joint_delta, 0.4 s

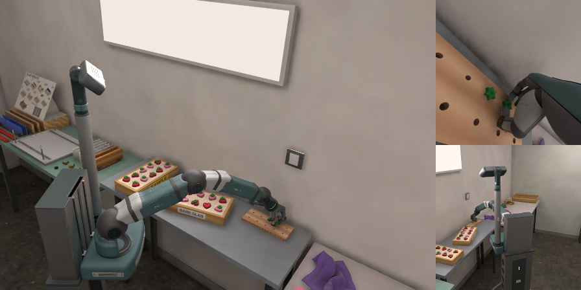R joints -20 62 57 22 -23, 778 267 19, 16 -19 -97, 78 62 0, 6, tips 18 31 106, 18 61 107, 6 44 71. Torso joints 594. Camera 366 -966 1081, 6 89 -46, 100 -4 6

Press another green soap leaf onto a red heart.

R464350717437522494t501506498i501493497m500500496
